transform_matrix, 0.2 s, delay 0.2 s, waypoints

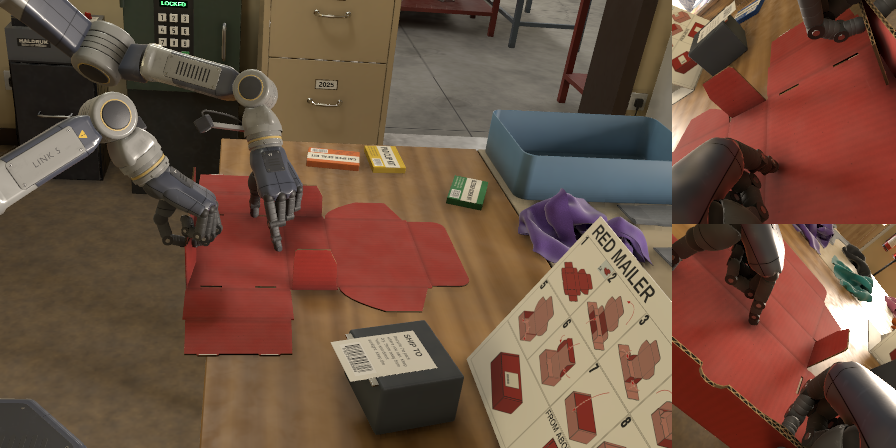R 476 -87 50, 1 -14 -99, 100 4 1, 1, tips 18 33 106, 19 54 108, 6 44 68, -10 41 61, -22 41 55. L 594 53 12, 0 1 -100, -34 94 1, 73, tips 14 12 122, 16 -108 123, 6 -44 74, -10 -40 66, -21 -39 60. Base. Camera 549 -1104 675, 12 86 -49, 99 -9 9
right matrix: -0.038 0.999 0.011 0.476 0.990 0.039 -0.137 -0.087 -0.138 0.006 -0.990 0.050; gripper: 0.001; thumb: 0.018 0.033 0.106; index: 0.019 0.054 0.108; middle: 0.006 0.044 0.068; ring: -0.010 0.041 0.061; little: -0.022 0.041 0.055
left matrix: -0.939 -0.345 0.002 0.594 -0.344 0.939 0.011 0.053 -0.006 0.010 -1.000 0.012; gripper: 0.073; thumb: 0.014 0.012 0.122; index: 0.016 -0.108 0.123; middle: 0.006 -0.044 0.074; ring: -0.010 -0.040 0.066; little: -0.021 -0.039 0.060
base: 0.000 0.000 0.000

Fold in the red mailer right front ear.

right matrix: -0.041 0.999 0.009 0.474 0.990 0.042 -0.137 -0.083 -0.137 0.003 -0.990 0.049; gripper: 0.000; index: 0.019 0.051 0.107; middle: 0.006 0.044 0.071; ring: -0.010 0.041 0.063; little: -0.021 0.040 0.056
left matrix: -0.938 -0.345 0.004 0.590 -0.345 0.938 0.000 0.053 -0.003 -0.001 -1.000 -0.001; gripper: 0.057; thumb: 0.016 0.007 0.123; index: 0.016 -0.112 0.120; middle: 0.006 -0.044 0.075; ring: -0.010 -0.040 0.067
